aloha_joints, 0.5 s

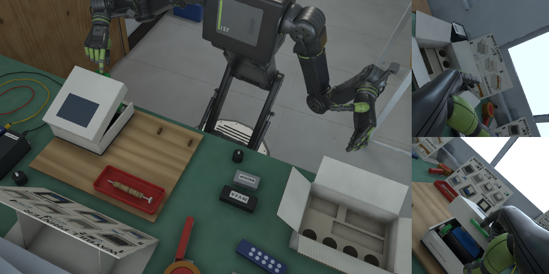R joints -11 50 35 123 81 -69 -18, 406 -359 189, 33 18 -93, 82 44 38, 50, tips 15 2 124, 15 90 126, 6 44 74, -10 40 65, -21 39 59. L joints -5 23 67 136 69 -80 89, 350 447 311, 83 -56 1, -52 -78 35, 96, tips 15 12 123, 21 -106 124, 4 -106 125, -13 -107 122, -28 -104 102. Torso joints 427. Base. Camera 1064 369 1004, -55 -26 -79, -49 87 5
[-0.079, 0.399, 1.169, 2.366, 1.212, -1.402, 1.548, 1.00, 0.015, 0.012, 0.123, 0.021, -0.106, 0.124, 0.004, -0.106, 0.125, -0.013, -0.107, 0.122, -0.028, -0.104, 0.102, -0.196, 0.868, 0.611, 2.152, 1.419, -1.198, -0.313, 0.52, 0.015, 0.002, 0.124, 0.015, 0.090, 0.126, 0.006, 0.044, 0.074, -0.010, 0.040, 0.065, -0.021, 0.039, 0.059, 0.427, 0.000, 0.000, 0.000]

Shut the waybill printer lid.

[-0.079, 0.399, 1.169, 2.367, 1.211, -1.402, 1.549, 1.00, 0.015, 0.012, 0.123, 0.021, -0.106, 0.124, 0.004, -0.106, 0.125, -0.013, -0.107, 0.122, -0.028, -0.104, 0.102, -0.329, 0.731, 0.642, 2.138, 1.425, -1.173, -0.513, 0.52, 0.015, 0.002, 0.124, 0.015, 0.091, 0.125, 0.006, 0.044, 0.074, -0.010, 0.040, 0.065, -0.021, 0.039, 0.059, 0.427, 0.000, 0.000, 0.000]
